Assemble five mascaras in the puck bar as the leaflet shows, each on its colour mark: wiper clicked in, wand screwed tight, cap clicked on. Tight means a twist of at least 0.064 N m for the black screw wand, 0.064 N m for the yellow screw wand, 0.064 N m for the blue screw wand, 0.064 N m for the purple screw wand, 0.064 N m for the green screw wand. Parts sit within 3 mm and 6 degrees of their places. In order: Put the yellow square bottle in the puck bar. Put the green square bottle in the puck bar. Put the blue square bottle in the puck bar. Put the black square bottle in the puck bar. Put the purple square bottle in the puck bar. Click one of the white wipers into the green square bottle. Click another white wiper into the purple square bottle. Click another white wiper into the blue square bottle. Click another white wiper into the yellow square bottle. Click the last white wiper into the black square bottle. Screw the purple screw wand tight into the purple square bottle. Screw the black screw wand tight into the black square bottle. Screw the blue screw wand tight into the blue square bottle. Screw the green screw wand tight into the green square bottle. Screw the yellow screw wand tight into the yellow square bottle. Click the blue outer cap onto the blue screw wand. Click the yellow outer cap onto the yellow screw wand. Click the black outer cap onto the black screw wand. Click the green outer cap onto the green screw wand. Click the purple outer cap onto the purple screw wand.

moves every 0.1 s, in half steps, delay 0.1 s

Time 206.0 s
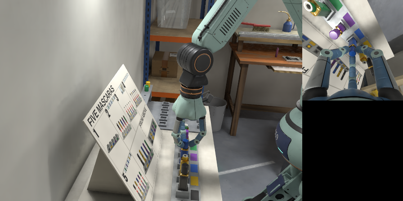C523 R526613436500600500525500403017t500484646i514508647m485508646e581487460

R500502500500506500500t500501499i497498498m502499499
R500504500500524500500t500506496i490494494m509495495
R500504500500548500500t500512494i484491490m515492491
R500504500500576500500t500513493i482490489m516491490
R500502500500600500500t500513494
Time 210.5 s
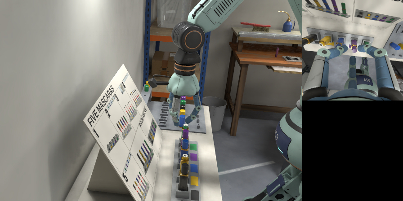C523 R520601456500600499530501595030t500477646i520511646m480512647e585482470

R465490612502394499500
R469496607502392499500
R470500602502392499500
R470502599500392500500
R470504599500390500500
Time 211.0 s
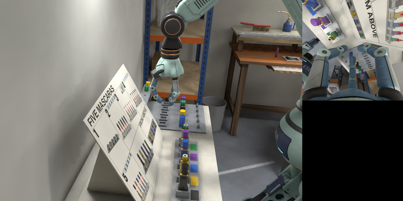C523 R511599487500600499429501570030t500477646i520511646m480512647e581485482

R470504599501392502500
R470508599503392500500
R468510600503390500500
R469510604500392500500
R467512611500392500500
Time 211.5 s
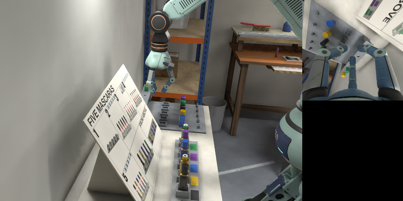C523 R503601512500600499401500487030t500477646i520511646m480512647e575492493

R467516614502396499500
R466520610503406500500
R466522604501420502500
R477522578501448502500
R487520548501474502500
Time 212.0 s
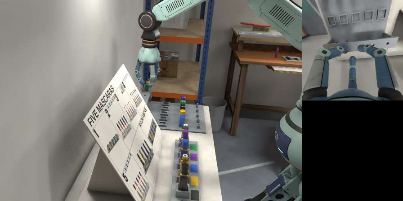C523 R495607540500600499438500422030t500477646i520511646m480512647e567507507

R492510519
hold
R500500500
hold
hold
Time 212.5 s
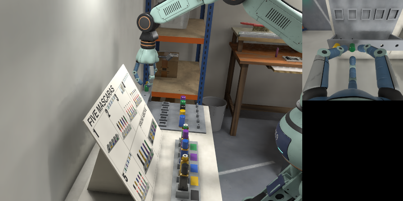C523 R494608542500600500441500420030t500477646i520511646m480512647e567509509

hold
R500506500
R500512500t500504500i496498500m504497500
R500518500
R500520500t500504500m504497500
R500518500t500504500i496498500m505498500
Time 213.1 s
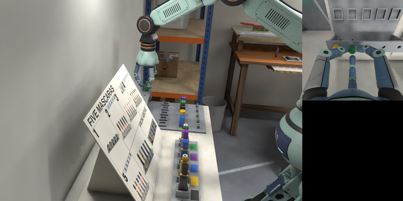C523 R494611542500600500441500420022t500481646i517510646m484509647e566510509

R500512500t500504500i496498500m505498500
Rt500504500m505498500
Rt500504500i496498500m505497500
Rt500503499i496498498m505497497
Rt500508496i489494494m511493493
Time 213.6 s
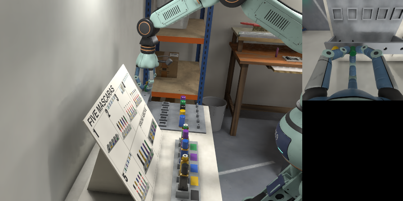C523 R494613542500600500441500420015t500485647i514508647m487508648e565511509

Rt500513493i483490489m517490488
R500492500t500513493m517490489
R500476500
R500448500
R502426499
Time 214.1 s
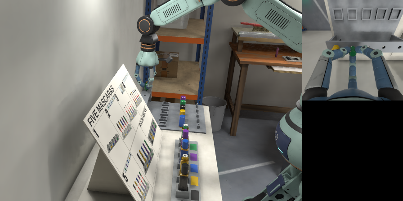C523 R494607542500600500441500420013t500486646i513507646m488507646e567508509

R505414494
R509410483
R522422450
R536440419
R546458396
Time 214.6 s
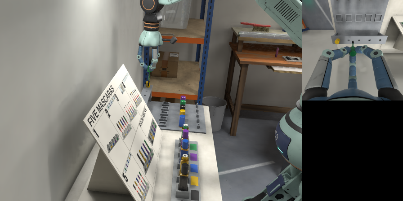C523 R499586532499600500441500420013t500486646i513507646m488507646e576494501

R550474388
R552486384
R554492383
R554498383499498498500
R554504383
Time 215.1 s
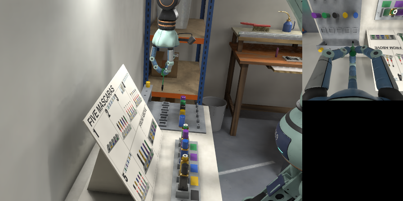C523 R513582501499600501441500419013t500486646i513507646m488507646e590479486

R554510383
R551512385
R549516389
R546520402
R532522427
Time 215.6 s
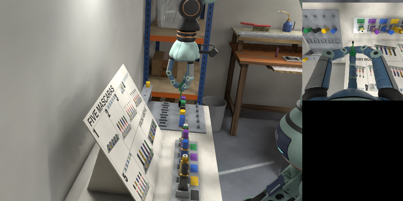C523 R526585472500600501441501419013t500486646i513507646m488507646e599473477

R520520457
R508512481
hold
hold
hold
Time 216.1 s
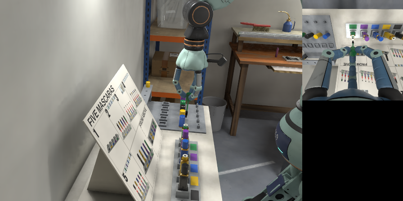C523 R529588466500600500441500419013t500486646i513507646m488507646e599473475

R500508500
R503518500
R503524500
R501526502
R500522500
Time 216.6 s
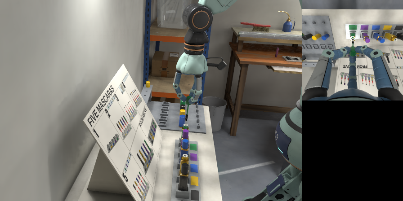C523 R529593466500600500441500419013t500486646i513507646m488507646e596475475

R500520500
R500518500
R500514500
R500506500
R500502500
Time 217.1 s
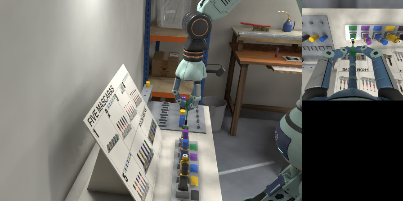C523 R529597466500600500441500419013t500486646i513507646m488507646e594476475

hold
hold
R498506501500474500500
R498512501500446500500i483492490m516492490
R497518500499424498500
R497522500499408498500
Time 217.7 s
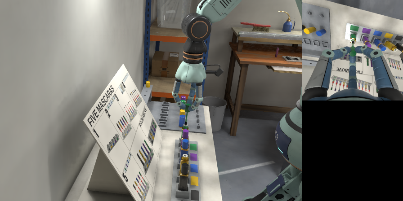C523 R529599466500600500472500404013t500486646i513508646m488507646e592477475

R497524500500402500500
R500524500501400502500
R499524498500398500500
R499524498500400500500
R499524498500402500500
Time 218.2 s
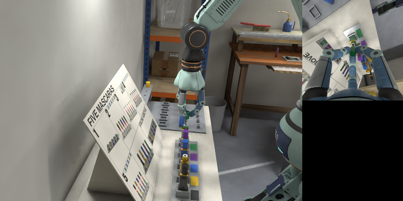C523 R528606466500600500561500421013t500486646i513508646m488507646e588480474

R502524499500404500500
R502522499500416500500
R500520500500434500500
R500518500500462500500
R500516500500490500500
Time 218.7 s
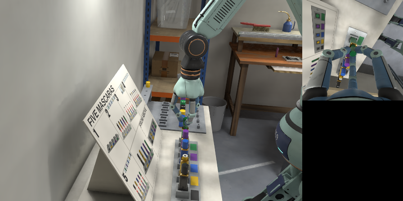C523 R529611466500600500597500476013t500486646i513508646m488507646e584482474

R502510499500522500500
R503504500500550500500
R501502502500580500500
R500502500501602502500
R500502500501612502500
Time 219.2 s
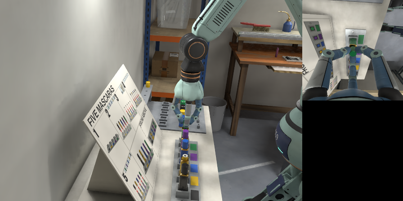C523 R529613466500600500571500429013t500486646i513508646m488507646e584483474

R500502500498616501500
R500502500498616501500
R500502500500614500500
R500502500500614500500
R500502500500614500500
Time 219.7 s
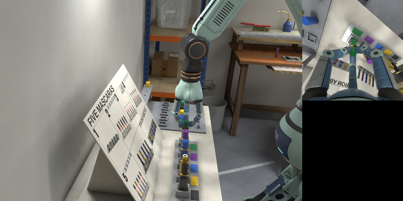C523 R529613466500600500471500404013t500486646i513508646m489507646e584483474

R500502500498614501500
R499502498498614501500
R499502498500614500500
R499502498500614500500
R500502500498614501500
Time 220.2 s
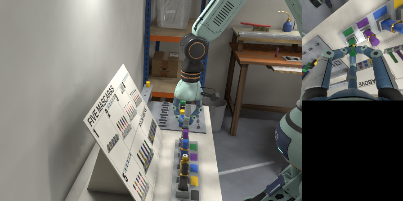C523 R529613466500600500401500489013t500486646i513508646m488507646e584483474

R500502500498614501500
R500502500500616500500
R500502500500614500500
R500502500501612502500
R500502500501614502500
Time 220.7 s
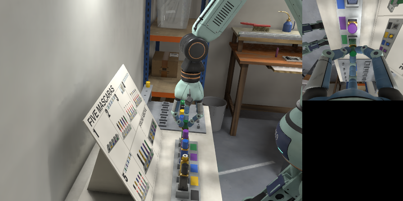C523 R529613466500600500443500582013t500486646i513508646m489507646e584483474

R499502498498614501500
R497502500498614501500
R498502501500614500500m515490491
R500502500500614500500
R500502500501614502500
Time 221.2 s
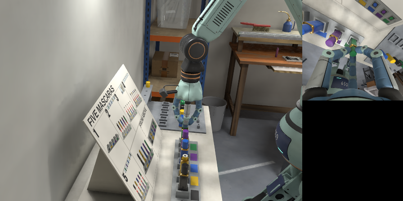C523 R529613466500600500535500594013t500486646i513508646m488507646e584483474

R500502500501610502500
R500502500500590500500
R500502500500564500500t500509496i487493493m512493494
R500502500500534500500t500503499i495498498m504498498
R500502500500512500500t500499500i501500500m499500500
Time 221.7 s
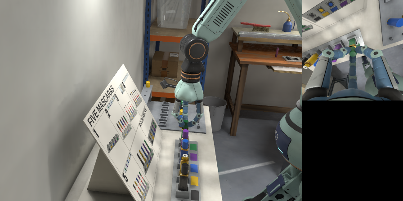C523 R529613466500600500588500548013t500486646i513508646m488507646e584483474

Rt500497500i503502500m497501500
Rt500495500i504502500m496502500
hold
Ri501501500m497502500
Rt500498500i501500500m497501500
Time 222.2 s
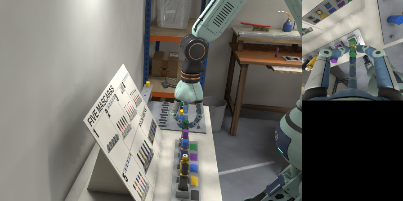C523 R529613466500600500588500547023t500481646i517510646m484510646e583483474

R500500500500496500500i501500500m498501500
R500498500500476500500
R500498500500452500500
R500498500500422500500
R500500500500400500500
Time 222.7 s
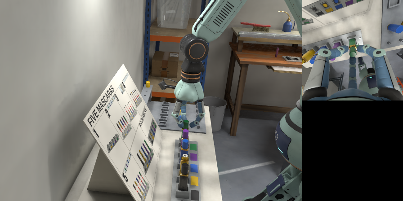C523 R529613466500600500566500575026t500479646i518510646m482510647e584483474

R500500500500392500500
R500500500500388500500
R500500500502386499500
R500500500502386499500
R500500500499388498500
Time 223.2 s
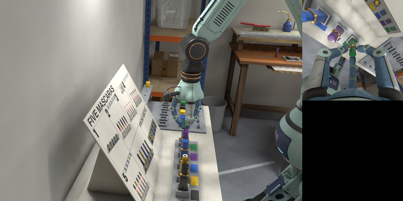C523 R529613466500600500470499595026t500479646i518510646m482511647e584483474

R500500500499388498500
R500500500500390500500
R500500500500388500500
R500500500500388500500
R500500500500386500500
